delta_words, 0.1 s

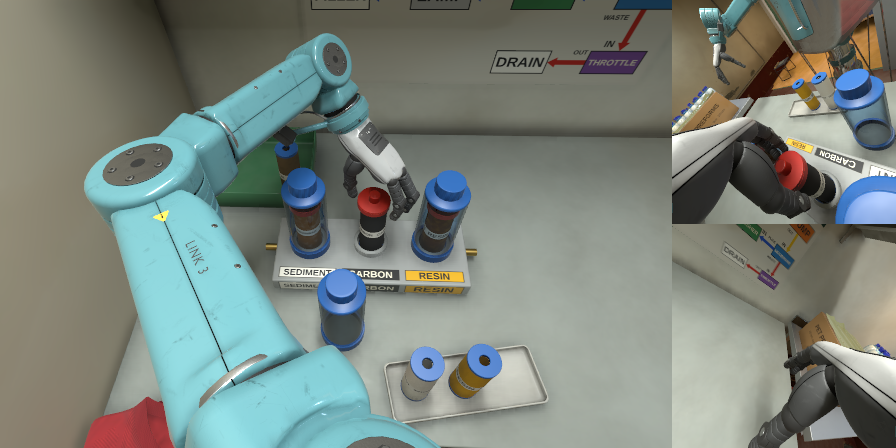R 513 413 138, 0 100 0, 53 0 85, 96, tips 15 -12 123, 21 106 124, 4 106 125. L 49 502 399, 0 100 0, -85 0 53, 63, tips 15 -7 124, 21 -86 125, 4 -86 125. Base. Camera 671, -2 82 58, 100 2 0

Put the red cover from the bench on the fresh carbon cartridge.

R right 0 L up 12 open 1t500500500i500499500m500499500 B500500500
